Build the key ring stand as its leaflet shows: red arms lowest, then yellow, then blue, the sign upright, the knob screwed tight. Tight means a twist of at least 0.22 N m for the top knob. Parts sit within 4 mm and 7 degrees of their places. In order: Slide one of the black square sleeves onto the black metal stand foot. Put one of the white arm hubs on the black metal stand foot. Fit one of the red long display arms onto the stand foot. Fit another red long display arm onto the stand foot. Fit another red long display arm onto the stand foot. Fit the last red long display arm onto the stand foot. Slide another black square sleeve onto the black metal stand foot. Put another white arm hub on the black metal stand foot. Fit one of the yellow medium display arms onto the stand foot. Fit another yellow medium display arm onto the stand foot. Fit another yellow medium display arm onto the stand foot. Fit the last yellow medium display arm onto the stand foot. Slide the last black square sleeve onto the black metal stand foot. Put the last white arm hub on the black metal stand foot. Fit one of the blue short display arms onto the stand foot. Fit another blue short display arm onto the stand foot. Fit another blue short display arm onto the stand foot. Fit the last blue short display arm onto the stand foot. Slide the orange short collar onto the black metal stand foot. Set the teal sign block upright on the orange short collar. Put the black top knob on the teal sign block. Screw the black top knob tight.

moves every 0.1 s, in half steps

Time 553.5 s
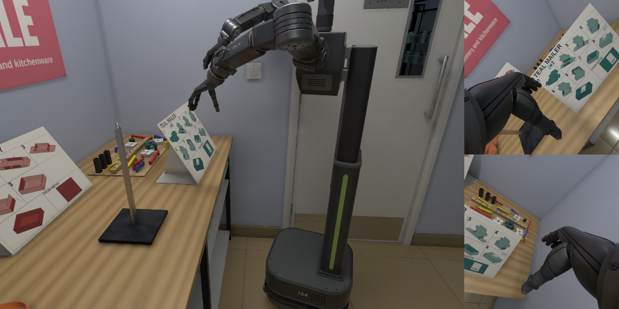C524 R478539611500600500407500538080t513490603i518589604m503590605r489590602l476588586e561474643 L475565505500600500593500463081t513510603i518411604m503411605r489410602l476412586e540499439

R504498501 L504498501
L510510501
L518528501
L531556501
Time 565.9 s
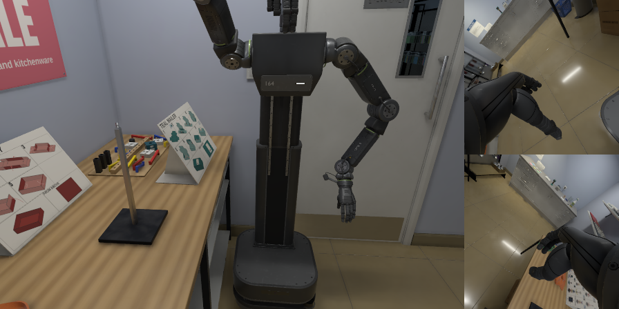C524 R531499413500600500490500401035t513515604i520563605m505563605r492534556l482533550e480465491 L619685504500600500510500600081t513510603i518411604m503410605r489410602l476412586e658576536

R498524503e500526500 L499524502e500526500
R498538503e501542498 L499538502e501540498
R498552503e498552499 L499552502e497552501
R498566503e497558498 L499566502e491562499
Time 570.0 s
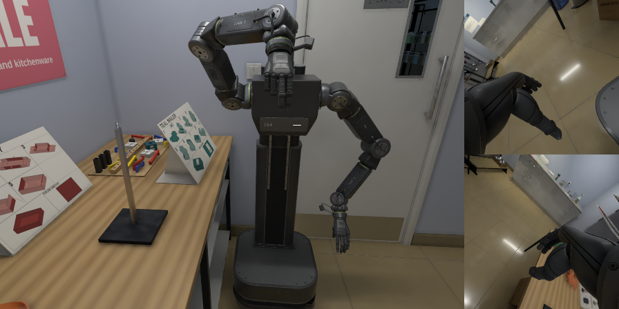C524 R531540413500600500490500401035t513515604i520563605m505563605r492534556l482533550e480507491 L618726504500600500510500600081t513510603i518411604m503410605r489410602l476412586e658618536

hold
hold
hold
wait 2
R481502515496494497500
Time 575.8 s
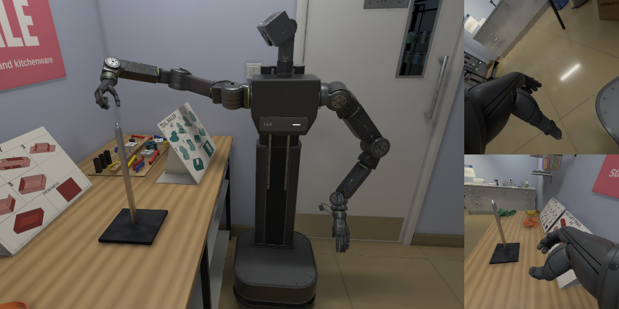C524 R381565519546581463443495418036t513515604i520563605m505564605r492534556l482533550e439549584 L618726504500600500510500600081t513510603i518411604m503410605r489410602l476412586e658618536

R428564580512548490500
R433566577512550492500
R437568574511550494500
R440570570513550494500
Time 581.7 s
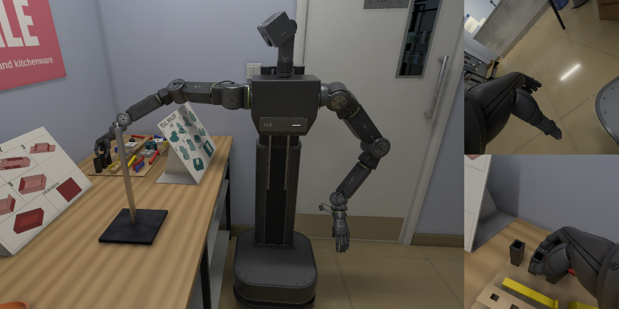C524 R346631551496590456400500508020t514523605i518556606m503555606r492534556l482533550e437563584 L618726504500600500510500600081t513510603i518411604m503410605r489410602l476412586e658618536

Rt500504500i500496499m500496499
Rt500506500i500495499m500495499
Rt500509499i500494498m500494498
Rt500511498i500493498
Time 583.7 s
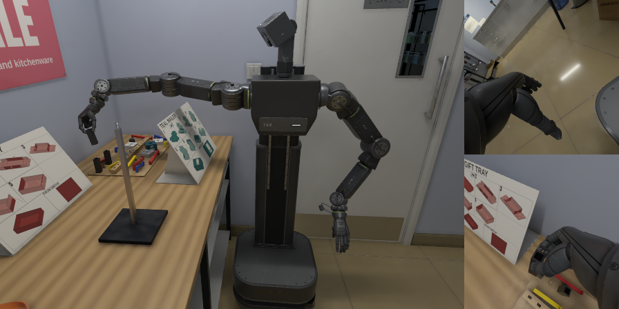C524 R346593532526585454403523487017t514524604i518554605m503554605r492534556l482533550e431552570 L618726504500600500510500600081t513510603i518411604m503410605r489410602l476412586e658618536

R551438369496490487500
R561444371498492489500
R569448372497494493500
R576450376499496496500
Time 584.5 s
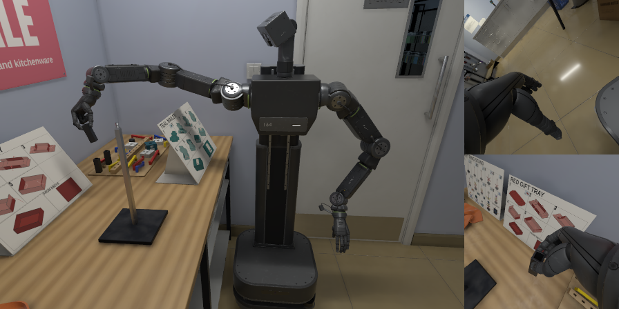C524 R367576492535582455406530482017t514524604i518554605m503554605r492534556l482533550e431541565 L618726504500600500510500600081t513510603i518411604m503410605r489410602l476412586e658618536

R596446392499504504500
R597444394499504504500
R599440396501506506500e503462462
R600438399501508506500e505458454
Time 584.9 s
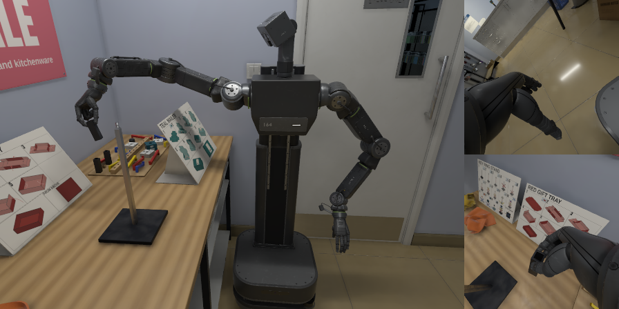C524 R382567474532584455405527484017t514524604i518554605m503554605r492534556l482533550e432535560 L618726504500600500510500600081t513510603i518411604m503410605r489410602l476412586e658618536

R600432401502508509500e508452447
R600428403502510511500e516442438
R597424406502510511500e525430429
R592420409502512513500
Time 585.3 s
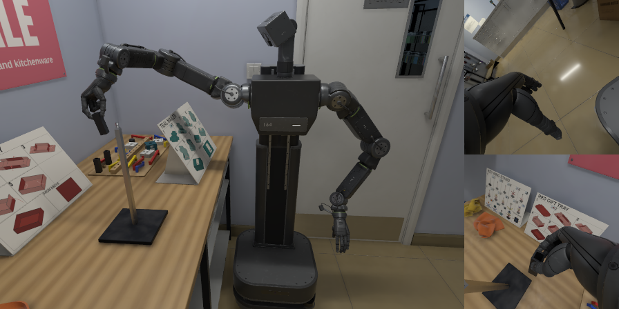C524 R396557458524586456403522491017t514524604i518554605m503554605r492534556l482533550e434526551 L618726504500600500510500600081t513510603i518411604m503410605r489410602l476412586e658618536

R588416413502512513500
R576420421504512513500
R564426433504512513500
R549438446502510511500
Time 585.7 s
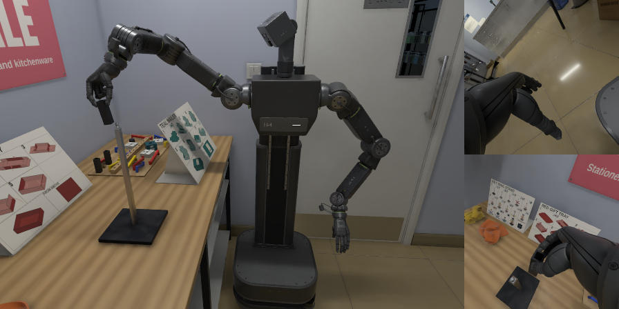C524 R408544445515589457401515498017t514524604i518554605m503554605r492534556l482533550e442513538 L618726504500600500510500600081t513510603i518411604m503410605r489410602l476412586e658618536

R536452460500508508500
R521468475499504506500
R510482490
hold
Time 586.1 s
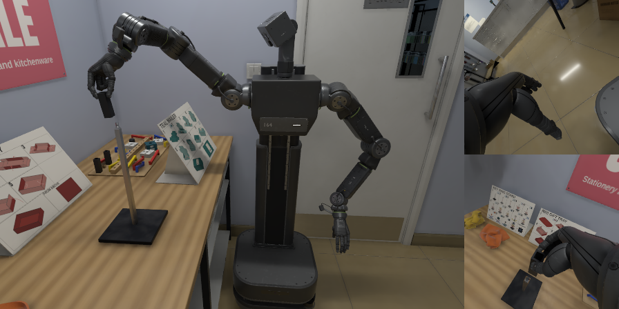C524 R412538440510590457401512502017t514524604i518554605m503554605r492534556l482533550e446508532 L618726504500600500510500600081t513510603i518411604m503410605r489410602l476412586e658618536

hold
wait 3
R501498504
R499498506
hold
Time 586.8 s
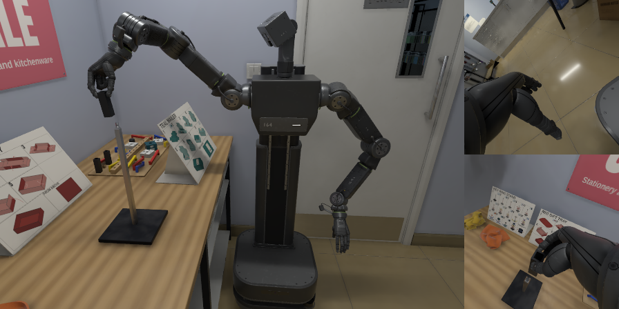C524 R412538440510590457401511501017t514524604i518554605m503554605r492534556l482533550e446508533 L618726504500600500510500600081t513510603i518411604m503410605r489410602l476412586e658618536

hold
hold
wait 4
R518502499499500504500
R533508498497502507500
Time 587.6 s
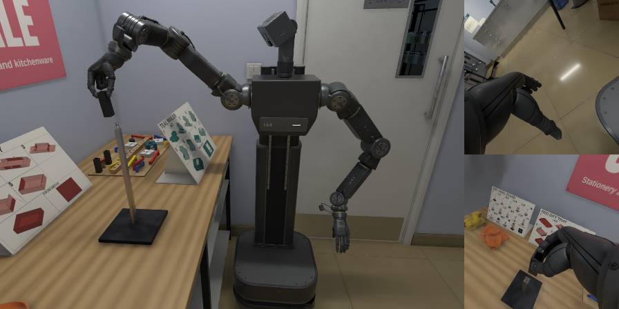C524 R412538440509590457401511501017t514524604i518554605m503554605r492534556l482533550e447508533 L618726504500600500510500600081t513510603i518411604m503410605r489410602l476412586e658618536

R542516496496502509500
R540522495497502507500
R527532497
R514540501
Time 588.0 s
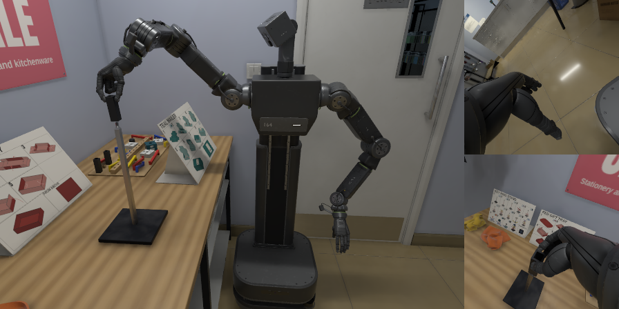C524 R418541439504589455400506502017t514524604i518554605m503554605r492534556l482533550e448507533 L618726504500600500510500600081t513510603i518411604m503410605r489410602l476412586e658618536

R506544501
R502540502
R502528502
R502518502500500500500
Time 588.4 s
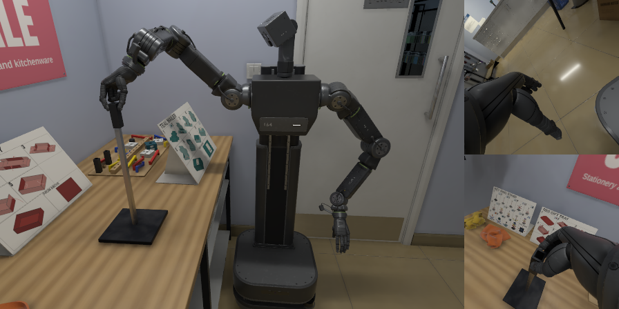C524 R419547439504589455400506502017t514524604i518554605m503553604r492534556l482533550e447508534 L618726504500600500510500600081t513510603i518411604m503410605r489410602l476412586e658618536

hold
L500500500
hold
hold
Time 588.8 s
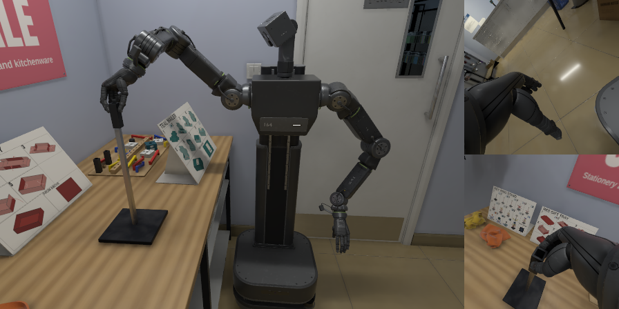C524 R419548439504589455400506502016t514524604i518553605m503553604r492534556l482533550e447508534 L618726504500600500510500600081t513510603i518411604m503410605r489410602l476412586e658618536

R500486502
R500470502
R498458502
R495454503
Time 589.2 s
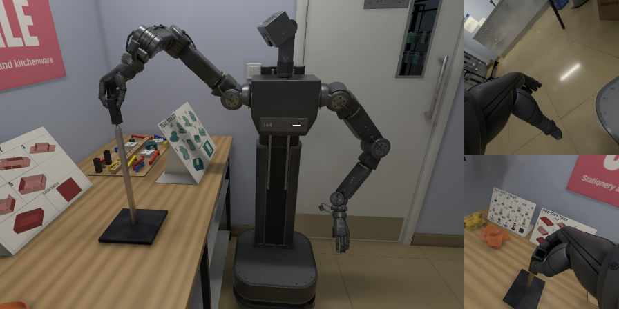C524 R418544439504589455400506502015t514525604i518553605m503553604r492534556l482533550e447507534 L618726504500600500510500600081t513510603i518411604m503410605r489410602l476412586e658618536

R488464508500498498500
R480478510e499500504
R471490513501498496500
R471498513501498496500
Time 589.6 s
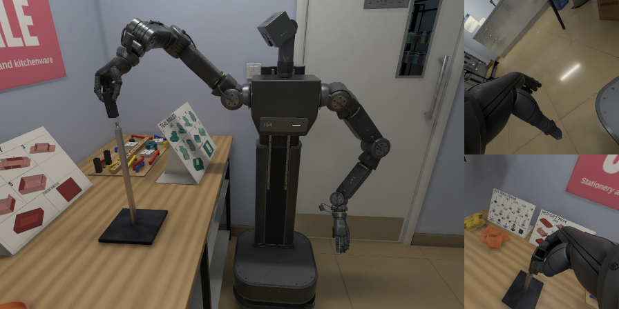C524 R415541440506589455400508501014t514526604i518553605m503553604r492534556l482533550e447507534 L618726504500600500510500600081t513510603i518411604m503410605r489410602l476412586e658618536

R478500510501498496500
hold
hold
hold
hold
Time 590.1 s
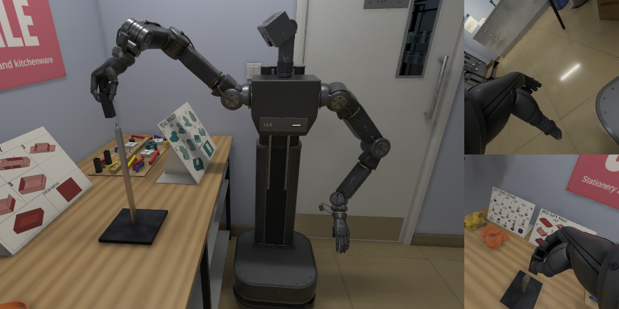C524 R413541441508589456400509501015t514525604i518554605m503553604r492534556l482533550e446509535 L618726504500600500510500600081t513510603i518411604m503410605r489410602l476412586e658618536

hold
hold
hold
R514502499501502504500
R530506493501504506500
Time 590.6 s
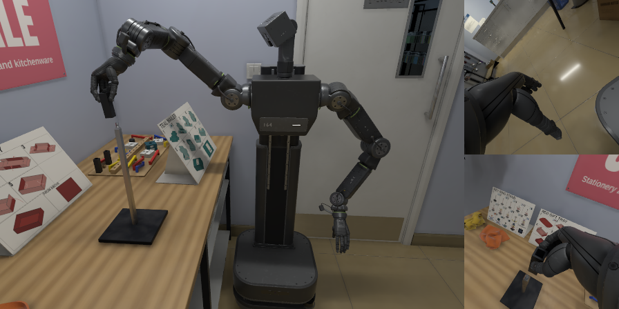C524 R413541441507589456400509501017t514524604i518554605m503554605r492534556l482533550e446508535 L618726504500600500510500600081t513510603i518411604m503410605r489410602l476412586e658618536

R536512491500506508500
R534518490
R523530494499504504500
R513538498
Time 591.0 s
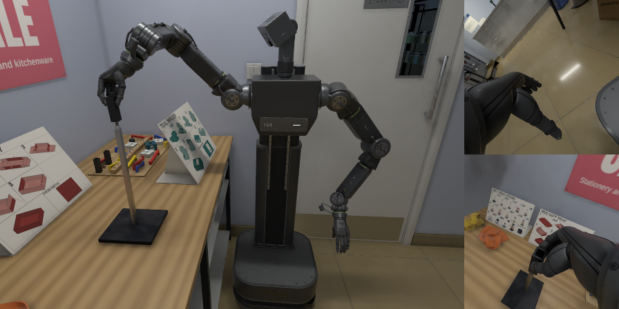C524 R418544439503590456400505504017t514524604i518554605m503554605r492534556l482533550e448506533 L618726504500600500510500600081t513510603i518411604m503410605r489410602l476412586e658618536

R504542503
R502540502
R502526502
R502514502
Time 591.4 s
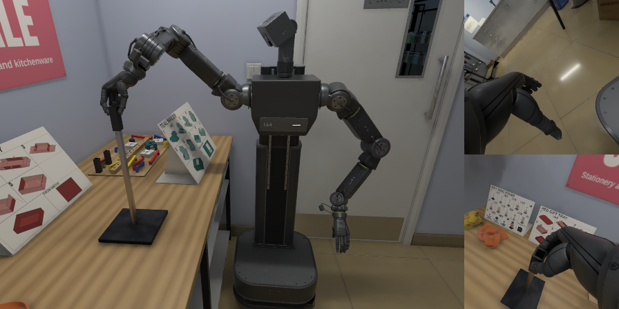C524 R419551439502590456400505504017t514524604i518554605m503554605r492534556l482533550e447507533 L618726504500600500510500600081t513510603i518411604m503410605r489410602l476412586e658618536

hold
hold
hold
R504516503e490510500
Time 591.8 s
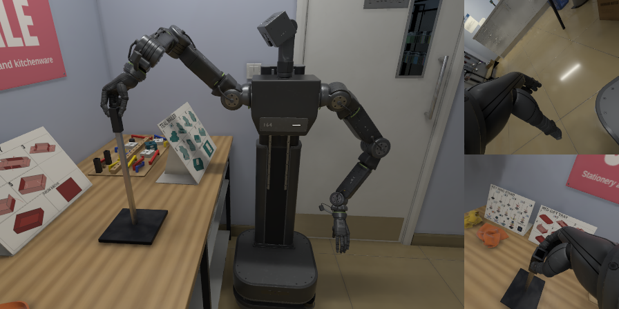C524 R419551439502590456400505504017t514524604i518554605m503554605r492534556l482533550e447507533 L618726504500600500510500600081t513510603i518411604m503410605r489410602l476412586e658618536

R504538503e478522500
R504564503e472530497
R502586502e473530493
R502600502e478530490
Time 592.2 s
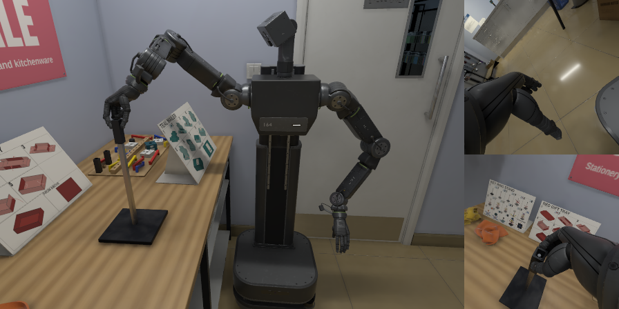C524 R419562439502590456400504504017t514524604i518554605m503554605r492534556l482533550e444511533 L618726504500600500510500600081t513510603i518411604m503410605r489410602l476412586e658618536

R504606503e481528484
R504610503
R504612503
R504614503
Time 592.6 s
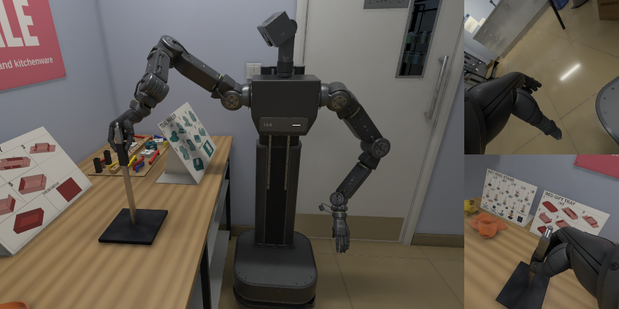C524 R419580439502590456400504504017t514524604i518554605m503554605r492534556l482533550e440516530 L618726504500600500510500600081t513510603i518411604m503410605r489410602l476412586e658618536

R504612503
R504612503
R504612503e485540463
R502612502e485542461
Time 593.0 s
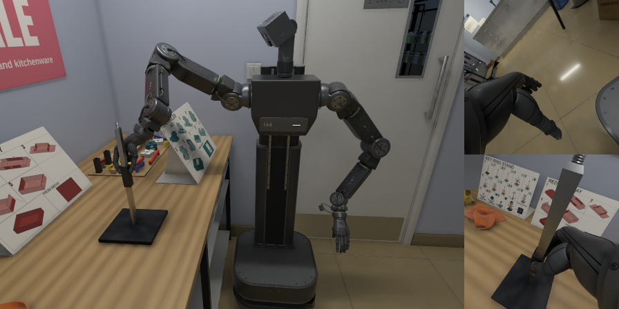C524 R419598439502590456400505504017t514524604i518554605m503554605r492534556l482533550e437522524 L618726504500600500510500600081t513510603i518411604m503410605r489410602l476412586e658618536

R502612502e487546459
R502610502e487550459
R504606503e489552459
R503596505e491550462
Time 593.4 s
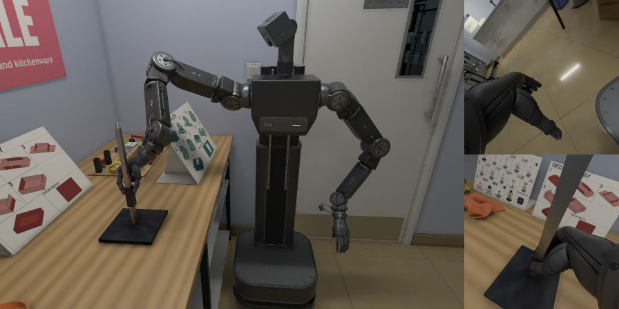C524 R419616439502590456400505504017t514524604i518554605m503554605r492534556l482533550e435530518 L618726504500600500510500600081t513510603i518411604m503410605r489410602l476412586e658618536

R504586503e494546464
R502574502e498538469
R502562502
R502548502
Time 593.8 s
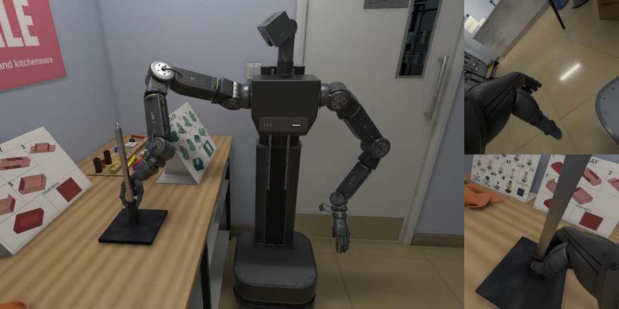C524 R419628439502590456400505504017t514524604i518555605m503554605r492534556l482533550e435536512 L618726504500600500510500600081t513510603i518411604m503410605r489410602l476412586e658618536

R502536502
R502522502
hold
hold
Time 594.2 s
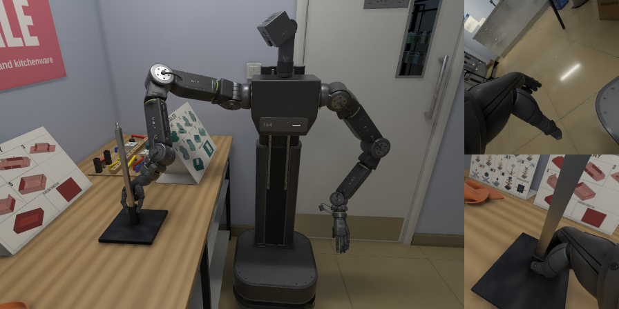C524 R419632439502590456400505504017t514524604i518555605m503554605r492534556l482533550e434539510 L618726504500600500510500600081t513510603i518411604m503410605r489410602l476412586e658618536

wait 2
Rt499501500i500499500m500499500
Rt499500500i499500500m500499500
Rt500499500i500501500m500501500
Rt500499500i500501500m500501500
Rt500498500i500502500m500502500
Rt500497500i500503500m500503500
Rt500495500i500506500m501506500
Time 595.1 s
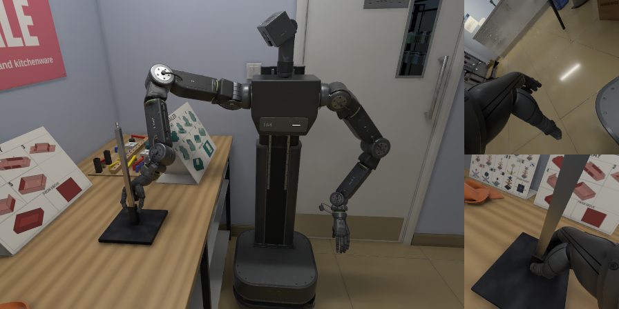C524 R419632439502590456400505504025t514521605i518558606m503558605r492534556l482533550e434539510 L618726504500600500510500600081t513510603i518411604m503410605r489410602l476412586e658618536

Rt499495500i501505500
Rm502503500
hold
Ri501500500
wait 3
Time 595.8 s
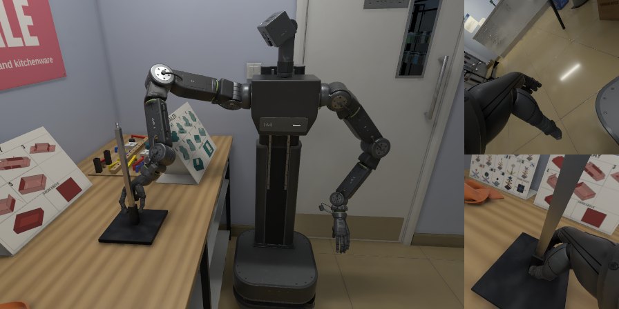C524 R419632439502590456400505504033t513517605i520563606m505562605r492534556l482533550e434539510 L618726504500600500510500600081t513510603i518411604m503410605r489410602l476412586e658618536

R501488506
R501468516e482500539
R500454524e477498557
R499448528e478496563
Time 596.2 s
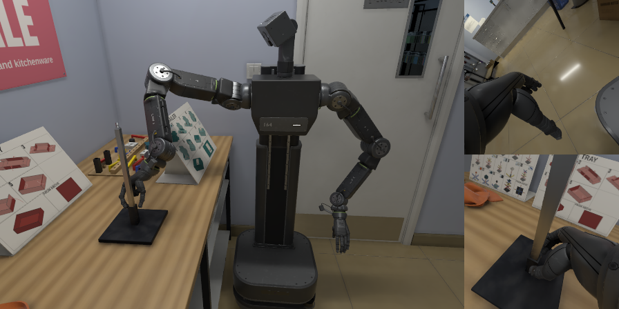C524 R419627441502590456400505504033t513517605i520563606m505562605r492534556l482533550e433539515 L618726504500600500510500600081t513510603i518411604m503410605r489410602l476412586e658618536

R500458522e485494548
R501474514
hold
hold
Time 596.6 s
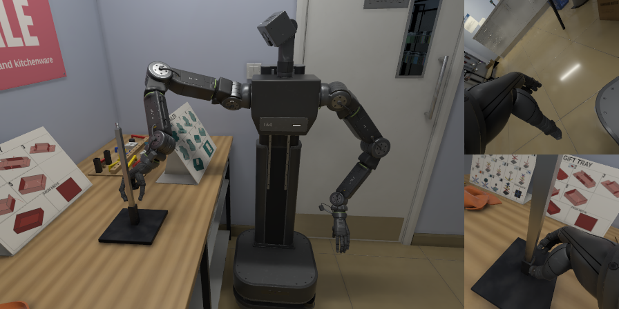C524 R419623443502590456400505504033t513517605i520563606m505562605r492534556l482533550e431538521 L618726504500600500510500600081t513510603i518411604m503410605r489410602l476412586e658618536

hold
hold
R494490521500504498500t500495500i500505499m500505500
R486484542503508496500t500489500i500510499m500511500
R473478570505518495500t500485500i500514500m500515500e485498568
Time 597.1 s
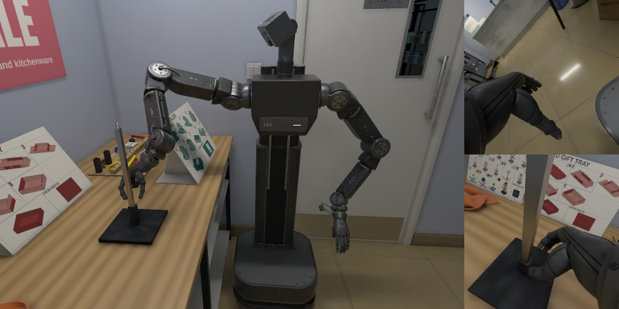C524 R418622446502590456400505506042t513512605i520567605m505567605r492534556l482533550e430538524 L618726504500600500510500600081t513510603i518411604m503410605r489410602l476412586e658618536

R458478592505526493500e492484574
R442480605507536493500i500506500
R430482611509544494500
R422488612511550494500
